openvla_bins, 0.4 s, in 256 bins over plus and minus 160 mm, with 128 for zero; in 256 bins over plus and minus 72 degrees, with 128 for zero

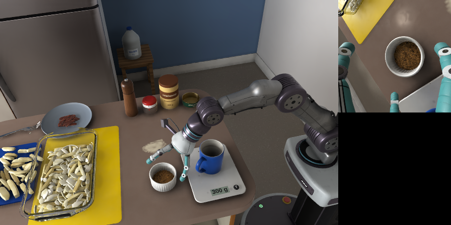R -6 158 950, -53 71 47, 77 16 62, 119, tips 0 -69 123, 59 34 123, -60 34 123. Camera 856, -5 -74 -67

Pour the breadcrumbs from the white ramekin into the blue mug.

125 138 137 129 132 124 234 128 132 129 124 126 130 132 126 129
